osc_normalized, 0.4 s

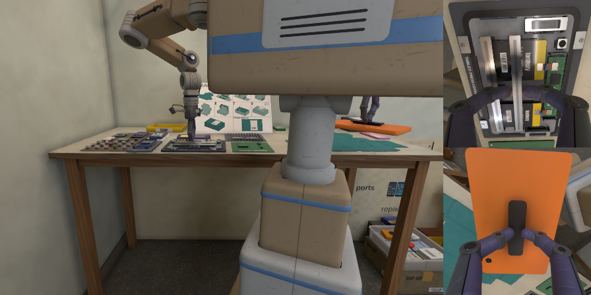R 333 -165 939, 0 0 -100, -87 50 0, 10, tips 0 -13 144, 0 14 145. L 224 449 825, 0 0 -100, 92 40 0, 15, tips 0 16 129, 0 -15 130. Base. Camera -552 -9 1029, 89 38 -25, 39 -92 1

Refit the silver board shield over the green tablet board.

[0.000, 0.000, 0.000, 0.000, 0.000, 0.000, 1.00, 0.000, 0.000, 0.000, 0.000, 0.000, 0.000, 0.032, -0.024, 0.042, 0.000, 0.000, 0.000, 0.62, 0.000, 0.026, 0.000, 0.000, -0.023, -0.001, 0.000, 0.000, 0.000]
